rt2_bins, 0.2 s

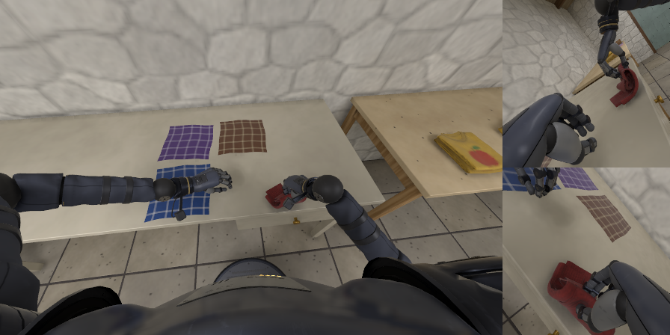R 381 -177 866, -9 -4 -99, 94 34 -10, 9, tips 16 36 123, 20 60 125, 5 60 125, -12 57 122, -27 58 109. L 440 62 874, 18 -50 -85, -29 80 -53, 8, tips 15 -35 124, 21 -58 125, 4 -59 126, -12 -59 122, -28 -61 109. Base. Head -5 55. Camera 122 -6 1454, 57 -5 -82, -9 -100 0

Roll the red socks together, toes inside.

0 134 131 129 118 153 132 255 128 129 128 128 127 128 128 127 128 128 127 128 128 128 128 128 128 128 128 128 128 232 128 128 128 128 128 128 128 128 128 128 128 128 128 128 128 128 128 128 128 128
